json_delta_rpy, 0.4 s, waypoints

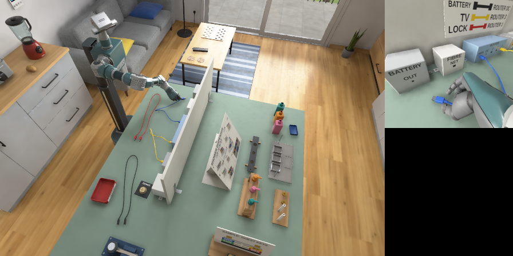R 590 33 889, 43 40 -81, 68 -74 -1, 12, tips 14 28 124, 15 66 126, 6 44 74, -10 40 66, -22 39 60. Base. Camera 1097 -1254 2289, -18 57 -80, 96 29 -1

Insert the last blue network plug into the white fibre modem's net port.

{"arm": {"position": {"x": 13.0, "y": 9.7, "z": -23.6}, "rotation": {"roll": -1.2, "pitch": 0.9, "yaw": 0.8}, "thumb": {"thumb_x": 0.6, "thumb_y": 1.4, "thumb_z": 0.0}, "index": {"index_x": -0.1, "index_y": -1.7, "index_z": 0.0}, "middle": {"middle_x": -0.1, "middle_y": 0.1, "middle_z": 0.2}, "ring": {"ring_x": -0.1, "ring_y": 0.0, "ring_z": -0.5}, "little": {"little_x": 0.2, "little_y": 0.0, "little_z": 0.1}}, "base": {"forward": 0.2, "left": 0.1, "turn_left": 0.0}}
